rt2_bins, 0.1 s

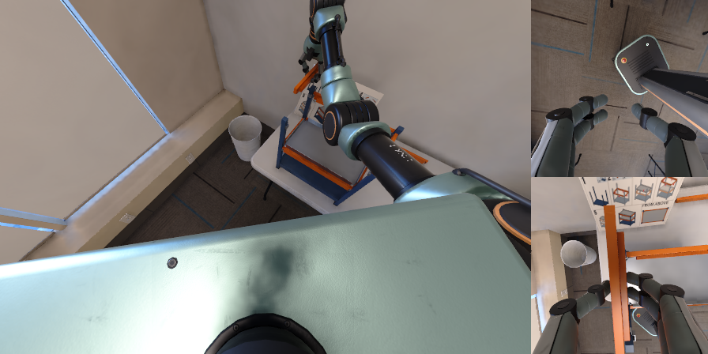R 708 -272 480, 19 -13 -97, -73 -68 -5, 15, tips 0 -17 145, 12 15 146, -12 15 146. L 124 245 207, -3 -8 -100, -59 -81 8, 32, tips 0 25 145, 12 -24 147, -12 -24 146. Base. Camera 110 -4 929, 41 -7 -91, -15 -99 0

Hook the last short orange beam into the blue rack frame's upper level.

0 128 128 128 128 128 128 254 128 128 128 128 128 128 128 128 128 128 128 128 128 128 128 190 128 128 128 128 128 128 128 128 128 127 132 128
